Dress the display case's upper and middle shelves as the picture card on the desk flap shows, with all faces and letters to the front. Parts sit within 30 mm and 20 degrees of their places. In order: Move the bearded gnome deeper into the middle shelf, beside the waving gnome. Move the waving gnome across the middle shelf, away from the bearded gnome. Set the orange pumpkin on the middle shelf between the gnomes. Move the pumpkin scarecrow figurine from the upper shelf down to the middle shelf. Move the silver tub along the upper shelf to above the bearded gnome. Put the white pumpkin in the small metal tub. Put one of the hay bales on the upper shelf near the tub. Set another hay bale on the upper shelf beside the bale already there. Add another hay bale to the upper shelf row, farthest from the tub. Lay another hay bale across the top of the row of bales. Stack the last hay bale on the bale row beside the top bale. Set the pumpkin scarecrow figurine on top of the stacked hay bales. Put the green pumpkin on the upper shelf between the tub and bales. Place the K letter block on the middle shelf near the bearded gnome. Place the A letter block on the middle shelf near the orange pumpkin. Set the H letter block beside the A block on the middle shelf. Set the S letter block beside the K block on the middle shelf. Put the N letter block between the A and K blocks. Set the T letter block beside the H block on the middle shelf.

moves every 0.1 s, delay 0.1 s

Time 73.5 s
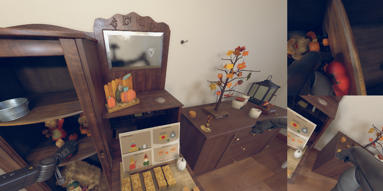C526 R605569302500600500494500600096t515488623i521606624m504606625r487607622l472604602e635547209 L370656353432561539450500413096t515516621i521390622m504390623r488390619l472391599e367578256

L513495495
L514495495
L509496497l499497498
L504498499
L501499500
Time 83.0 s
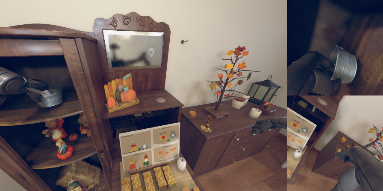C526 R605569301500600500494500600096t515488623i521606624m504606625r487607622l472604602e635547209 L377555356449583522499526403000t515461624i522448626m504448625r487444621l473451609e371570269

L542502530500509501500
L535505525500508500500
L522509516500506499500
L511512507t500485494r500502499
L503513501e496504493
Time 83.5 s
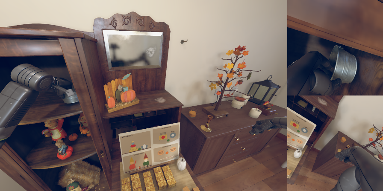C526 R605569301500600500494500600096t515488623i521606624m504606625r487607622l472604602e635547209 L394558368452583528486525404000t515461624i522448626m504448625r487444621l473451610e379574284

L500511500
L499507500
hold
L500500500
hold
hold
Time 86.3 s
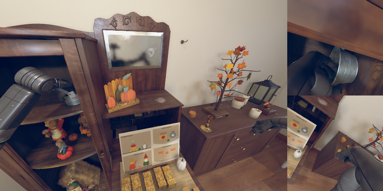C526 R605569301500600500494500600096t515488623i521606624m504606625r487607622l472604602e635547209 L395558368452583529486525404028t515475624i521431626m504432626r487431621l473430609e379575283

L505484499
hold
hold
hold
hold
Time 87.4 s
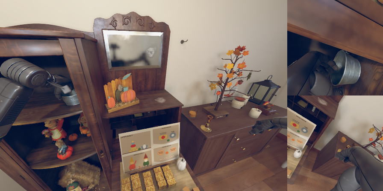C526 R605569301500600500494500600096t515488623i521606624m504606625r487607622l472604602e635547209 L398552363458585532483527405049t515485625i521421626m504421626r487421622l473418610e379573283

L512510448496509491500
L517513448496509491500
L522516452495510492500
L528518459495511494500
L534519468495511495500
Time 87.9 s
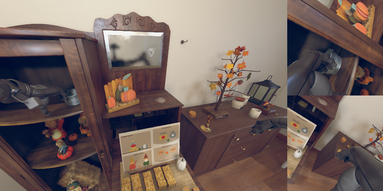C526 R605569302500600500494500600096t515488623i521606624m504606625r487607622l472604602e635547210 L406558339476591532473525407067t515494624i521412626m504412626r487411622l473409609e369573264

L540521477495512495500
L545522485496513496500
L549524491496513497500
L552524496497513497500e511511521
L554525501497513498500e517517531
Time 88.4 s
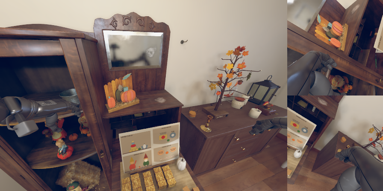C526 R605569302500600500494500600096t515488623i521606624m504606625r487607622l472604602e635547209 L428569327489595529454521414067t515495624i521412626m504412626r487411622l473409609e371579265

L555525505498513498500e523521537
L555525507499513499500e528522538
L554525509499512499500
L554525509500512499500
L553526509500512499500
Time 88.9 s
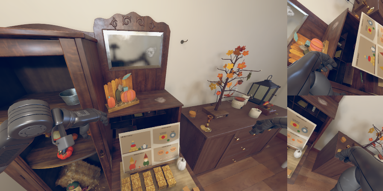C526 R605569301500600500494500600096t515488623i521606624m504606625r487607622l472604602e635547209 L455582330497596528437520425068t515495624i521412626m504412626r487411622l473409609e384590283

L553527508500512499500
L552528508500511499500
L551529507501510499500
L550529507501510499500
L551530506501510499500
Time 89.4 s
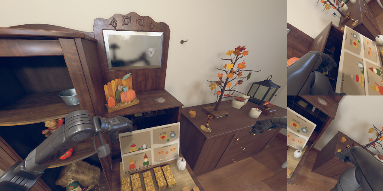C526 R605569301500600500494500600096t515488623i521606624m504606625r487607622l472604602e635547209 L478594333502596528426520436068t515495624i521412626m504412626r487411622l473409609e397599291

L551531505502510499500
L550531504502509500500
L549531503502509500500
L549531502502508500500
L550532502502508500500
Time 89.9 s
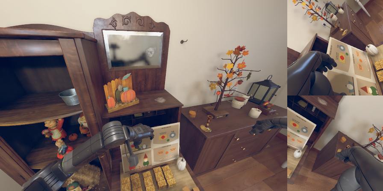C526 R605569301500600500494500600096t515488623i521606624m504606625r487607622l472604602e635547209 L506611335507595530415522451068t515495624i521412626m504412626r487411622l473409609e418610296

L550531501502508501500
L550531500502507501500
L549532499503507501500
L549532499503507501500
L549533500503507502500
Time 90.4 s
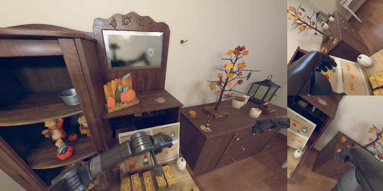C526 R605569301500600500494500600096t515488623i521606624m504606625r487607622l472604602e635547209 L529625335509594532410521462068t515495624i521412626m504412626r487411622l473409609e432615296

L549533500503506502500
L547535501503506502500
L545537502503506503500
L539538504503506503500e532492504
L530537506502506502500e524484511
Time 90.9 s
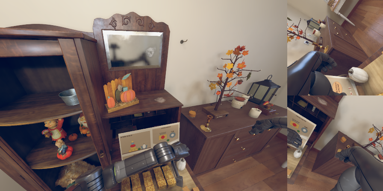C526 R605569301500600500494500600096t515488623i521606624m504606625r487607622l472604602e634547210 L553642336508593535405518473068t515495624i521412626m504412626r487411622l473409609e451617295

L518530508501504501500e514482513
L508521508501502500500e509487509
L501511506500501500500e504493505
Le501497502
hold
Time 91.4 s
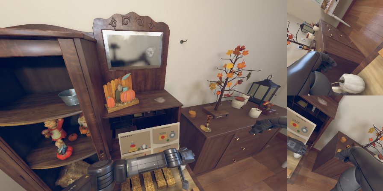C526 R605569301500600500494500600096t515488623i521606624m504606625r487607622l472604602e634547210 L562655338507593537403516480068t515495624i521412626m504412626r487411622l473409609e458611299

hold
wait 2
L498499499
hold
L498499499
hold
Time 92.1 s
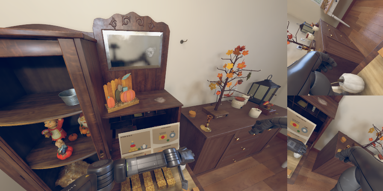C526 R605569301500600500494500600096t515488623i521606624m504606625r487607622l472604602e634547210 L562655338508593537403516480068t515495624i521412626m504412626r487411622l473409609e458611299

hold
L500509503e503496502
L500518507e505493504
L501524510e508491505
L501524510e510492504
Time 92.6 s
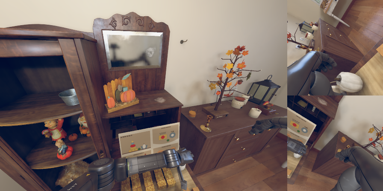C526 R605569301500600500494500600096t515488623i521606624m504606625r487607622l472604602e634547210 L562660340508593537403516480068t515495624i521412626m504412626r487411622l473409609e459610300

L501522510e511496500
L500520509e511500497
L501517507e511502495
L500514505e509502496
L499508503
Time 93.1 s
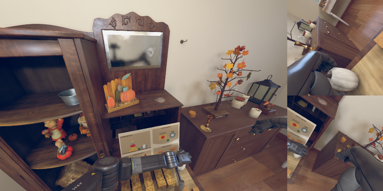C526 R605569301500600500494500600096t515488623i521606624m504606625r487607622l472604602e634547210 L563671344508593537403516480068t515495624i521412626m504412626r487411622l473409609e463608300

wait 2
L499499500
hold
Lt500493501i500503500m500506500r500506500l500507501
Lt500487501i500509500m500511500r500511500l500512501
Lt500488500i500510500m500512500r500512500l499512500
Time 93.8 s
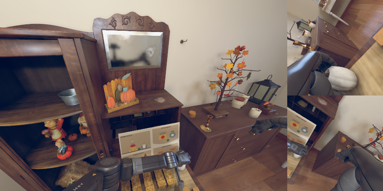C526 R605569301500600500494500600096t515488623i521606624m504606625r487607622l472604602e634547210 L563672345508593537403516480061t515491625i521414626m504415626r487415622l473414610e464608300

Lt500497500i500510500m500505500r500505500l499502499
Lt500501499i500500499m500500499r500504500l500502500
Lt501493499i500502499m500501499l500501500
Lt501484498i500504499m500503499
Lt501482497i500508499m500504499
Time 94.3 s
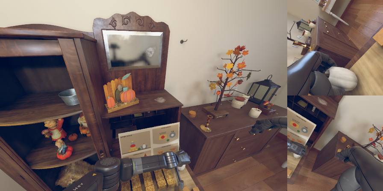C526 R605569301500600500494500600096t515488623i521606624m504606625r487607622l472604602e634547210 L563672345508593537403516480050t515485624i521420625m504422625r487425622l473423609e464608300

Lt501485498m500505499
Lt500484498i500511499m500508499r500503500l500503500
L500494500
L500486500t500484497
L499480500
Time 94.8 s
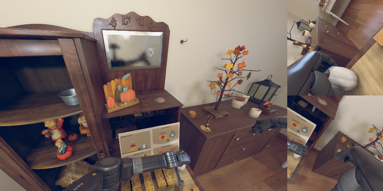C526 R605569301500600500494500600096t515488623i521606624m504606625r487607622l472604602e634547210 L563670345508593537403516480047t515484624i521420625m503423625r487428622l473426609e464608300

L499480499
L499485499
hold
L499497500
hold
